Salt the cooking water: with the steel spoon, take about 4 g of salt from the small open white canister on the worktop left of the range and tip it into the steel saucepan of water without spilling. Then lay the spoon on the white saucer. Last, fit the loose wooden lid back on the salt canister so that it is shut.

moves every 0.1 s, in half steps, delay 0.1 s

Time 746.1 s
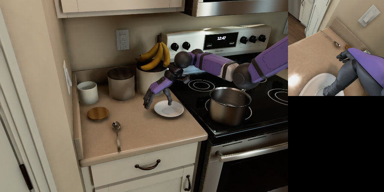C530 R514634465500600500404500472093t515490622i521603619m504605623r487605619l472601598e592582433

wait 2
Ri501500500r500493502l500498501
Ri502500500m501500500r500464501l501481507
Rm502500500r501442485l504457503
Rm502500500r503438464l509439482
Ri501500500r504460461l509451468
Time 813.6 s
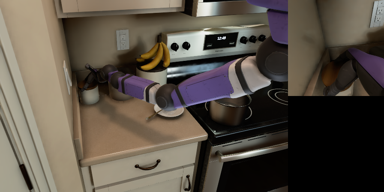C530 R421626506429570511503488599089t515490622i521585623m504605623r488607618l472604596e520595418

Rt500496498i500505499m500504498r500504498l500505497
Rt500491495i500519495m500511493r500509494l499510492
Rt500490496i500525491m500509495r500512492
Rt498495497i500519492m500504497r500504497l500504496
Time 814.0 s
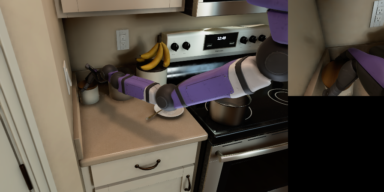C530 R421626506429570511503488599093t515482618i521602619m504615617r488616613l471614589e520595418

Rt500499499i500511494r500499501l501499501
Ri500503497l501496504
hold
hold
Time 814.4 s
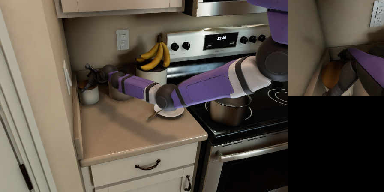C530 R421626506429570511503488599093t515480617i521613614m504614617r488616614l472611591e520595418

Rl500499501
hold
Rr499499500
R500498500
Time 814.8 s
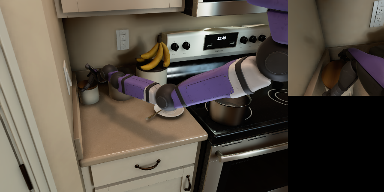C530 R421626506429570511503488599093t515481617i521613614m504614617r488615614l472611592e520595418

R500490500
R500482500
R500476500
R500472500
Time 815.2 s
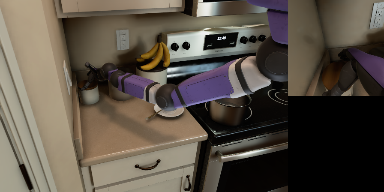C530 R421623506429570511503488599093t515481617i521613614m504614617r487614614l472610592e519595418

R500476500
R500484500
R500494500
hold
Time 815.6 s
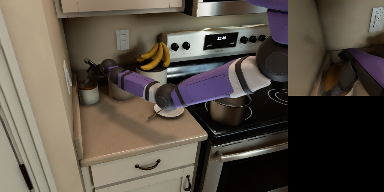C530 R421619506429570511503488599093t515481617i521613614m504614617r487614614l472610592e519595418

hold
hold
R500500498502500498500t500508505i500492505m500493505r500491505l500492506
R500498498505500495500t500512505i500489506m500489506r500488505l500490507
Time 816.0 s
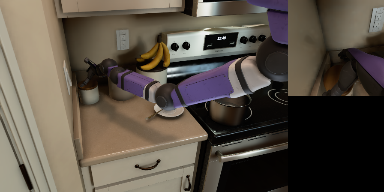C530 R421619506429570511503488599093t515481617i521612614m504614617r487614614l472610592e519595418

R499498496507500491500i500488506m500489505r500488504l500490506
R499498496509500491500i500489504m500488502r500490501l500489506
R501500494510500489500t500503501i500491503m500489501r500487500l500493504
R501500494510502489500t500502500i500492502m500488500r500487500l500497502
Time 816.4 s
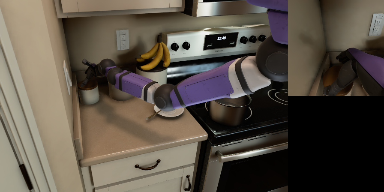C530 R421619506433573515502482598091t515493622i521598621m504600623r487599619l472597601e518595417

R499498496509502493500t500506500i500489502m500488500r500487500l500498501
R498498498505500495500t500508499i500489501m500489499r500494500l501491503
R500500500t500511500i500491501m500495500r500494500
Rt500511500i500495500m500495500l500492503
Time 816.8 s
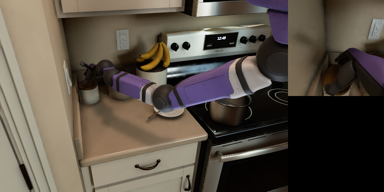C530 R422619505438576519502477597071t515500622i521585623m504586623r487586619l472590604e516594415

Rt500511500l500496502
R500502500t500504500i500498500m500498500
R500504500t501515499i500490500m500494499
R500506500t500502500i500499500m500499500
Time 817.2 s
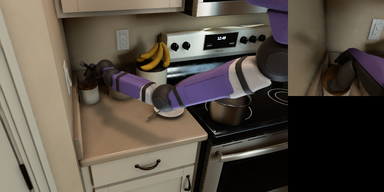C530 R422619505438576519502477597057t515510622i521582623m504583623r487583619l472584606e516594415

R500512500t500509499i500496500m500497500
R500516500t499496500i500505500m500502500
R500520500m500502500
R500518500
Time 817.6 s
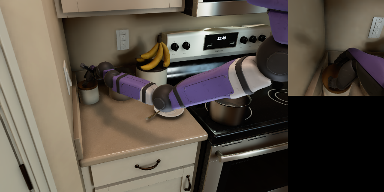C530 R422621505438576519502477597048t516517622i521579623m504580623r487583619l472584606e516594415

R500524498
R501528496t497495501
R501532496500500498500t496494501
R501534496t495494501
